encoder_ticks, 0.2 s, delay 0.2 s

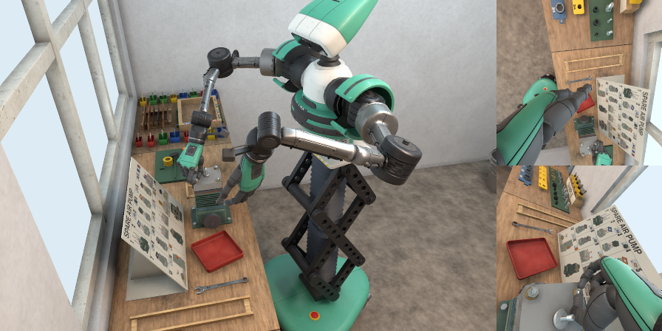R joints 90 45 -105 106 67 -41 30, 487 -63 192, 0 0 -100, 75 66 0, 3, tips 18 34 106, 18 59 109, 7 45 63, -10 43 56, -22 42 50. L joints 95 71 -71 90 -69 91 -49, 501 302 451, 32 -85 -41, 8 -41 91, 10, tips 69 -88 87, 29 -109 120, 5 -116 127, -18 -110 121, -41 -93 104. Torso joints 381. Base. Camera 769 1110 1057, -32 -77 -56, -91 40 -4
3070,2561,857,3250,2812,1578,2386,3,18,34,106,18,59,109,7,45,63,-10,43,56,-22,42,50,3124,2859,1237,3067,1263,3083,1490,10,69,-88,87,29,-109,120,5,-116,127,-18,-110,121,-41,-93,104,381,0,0,2048

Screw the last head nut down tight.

2995,2524,960,3087,3236,1511,1652,10,18,30,106,17,66,108,7,44,69,-10,41,60,-21,40,55,3123,2860,1236,3068,1263,3081,1489,10,68,-87,87,29,-110,120,5,-117,127,-18,-110,121,-41,-93,105,381,0,0,2048
